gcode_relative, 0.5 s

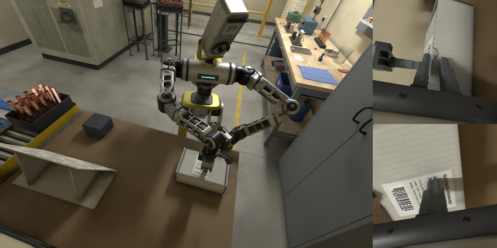R 553 12 912, 5 -1 -100, 98 -20 5, 0. L 435 46 897, 61 -78 -12, -8 10 -99, 16. Base. Camera 990 -101 1630, -71 1 -70, -6 100 7

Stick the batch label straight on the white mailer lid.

T1 G91 G1 X-58.2 Y12.2 Z-2.3
